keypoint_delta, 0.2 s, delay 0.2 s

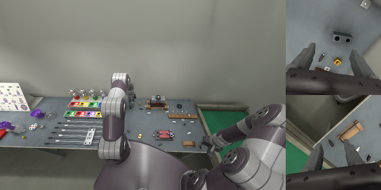R 426 739 157, -1 100 0, -84 -1 55, 50. L -111 774 560, 1 100 -1, -23 1 97, 84. Base. Camera 869, 0 76 65, 100 0 0

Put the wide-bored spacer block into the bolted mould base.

R500500500500500500500500500 L477516518496498502498500502 B500500500
